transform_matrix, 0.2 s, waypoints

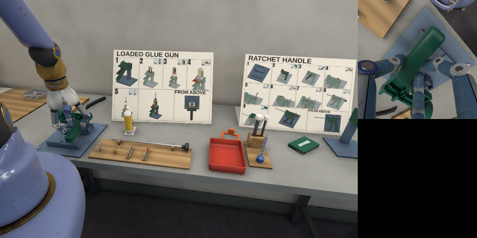R 379 13 63, 7 -3 -100, -4 100 -3, 26, tips 0 -29 147, 13 11 143, -13 11 143. Base. Camera -222 -314 443, 86 -5 -50, -4 -100 2
matrix: -0.997 -0.038 0.068 0.379 -0.040 0.999 -0.032 0.013 -0.066 -0.035 -0.997 0.063; gripper: 0.026; thumb: 0.000 -0.029 0.147; index: 0.013 0.011 0.143; middle: -0.013 0.011 0.143
base: 0.000 0.000 0.000

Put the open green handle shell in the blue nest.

matrix: -0.999 -0.048 0.015 0.382 -0.047 0.999 0.021 0.017 -0.016 0.020 -1.000 0.055; gripper: 0.011; thumb: 0.000 -0.001 0.133; index: 0.011 -0.008 0.137; middle: -0.012 -0.008 0.137
